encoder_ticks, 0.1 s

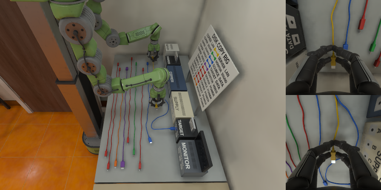R joints -4 2 -4 110 130 136 133, 420 -167 852, 1 3 -100, 100 1 1, 0, tips 18 -3 146, 18 6 147, -18 11 146, -18 -13 146. L joints 15 -18 41 78 137 126 121, 422 283 852, 0 -3 -100, -100 0 0, 0, tips 18 2 145, 18 -7 148, -18 -11 146, -18 12 145. Torso joints 797. Base. Camera 305 -777 1677, 3 63 -77, 100 -1 2
2003,2068,2006,3294,3530,3600,3558,0,18,-3,146,18,6,147,-18,11,146,-18,-13,146,2221,1839,2514,2938,3610,3479,3424,0,18,2,145,18,-7,148,-18,-11,146,-18,12,145,797,0,0,2048

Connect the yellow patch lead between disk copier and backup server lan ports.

1999,2068,2011,3297,3518,3617,3551,0,18,31,120,18,-41,105,-18,-34,112,-18,33,111,2218,1836,2520,2941,3604,3491,3421,1,18,-30,121,18,41,106,-18,33,112,-18,-32,112,797,0,0,2048
